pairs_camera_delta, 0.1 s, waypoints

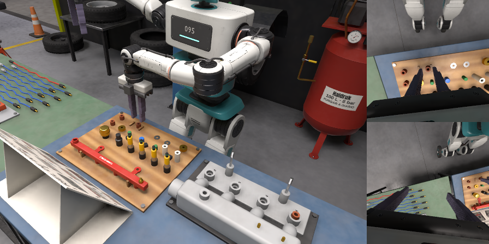R -454 -418 1112, -3 80 59, 54 51 -67, 128. L -181 -22 1020, -3 80 60, 83 36 -43, 34. Base. Camera 651, 4 -80 -60

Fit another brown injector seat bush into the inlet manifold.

R: position x=+0 y=-1 z=+0 rotation rx=+0.3 ry=-0.3 rz=-0.2 | L: position x=+0 y=+7 z=+4 rotation rx=+0.2 ry=-0.2 rz=+0.5 | base forward=+0 left=+0 turn_left=+0.0
